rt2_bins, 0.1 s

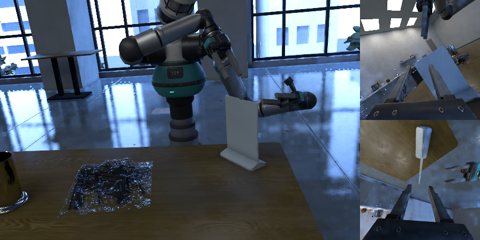R 317 224 301, 49 39 -78, -62 78 0, 44. L 289 353 201, 67 -70 26, -54 -70 -47, 48. Camera 1384 190 514, -94 -14 -32, -11 99 -9

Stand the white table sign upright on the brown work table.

1 128 128 128 128 128 128 113 128 128 128 128 128 128 103
